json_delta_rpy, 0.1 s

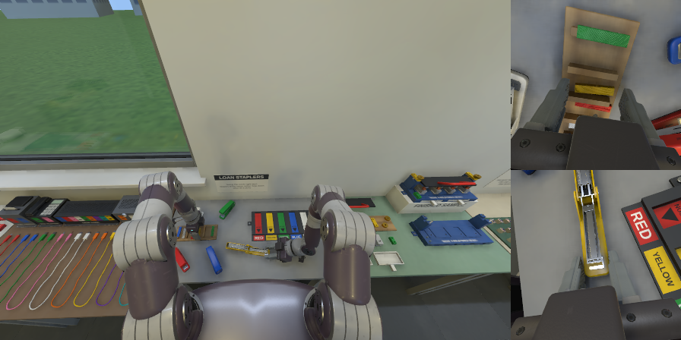R 330 -73 19, 13 72 -69, 99 -17 1, 33. L 439 281 42, 0 0 -100, -100 -2 0, 68. Base. Camera 24 -2 891, 71 -2 -70, -3 -100 0

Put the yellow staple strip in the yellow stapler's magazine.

{"right": {"grip": 0.00}, "left": {"position": {"x": 0.6, "y": 0.0, "z": -4.8}}}
